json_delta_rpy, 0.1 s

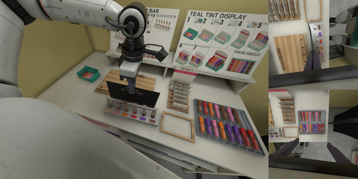R 420 -310 1131, 0 0 -100, 0 -100 0, 128. L 369 171 1017, 0 4 -100, -97 -23 -1, 2. Base. Head 28 49. Camera 138 36 1335, 57 31 -76, 47 -88 0

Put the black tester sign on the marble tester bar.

{"left": {"position": {"x": 0.1, "y": 0.3, "z": -2.2}, "rotation": {"roll": 0.0, "pitch": 0.1, "yaw": 0.0}, "grip": 0.00}}
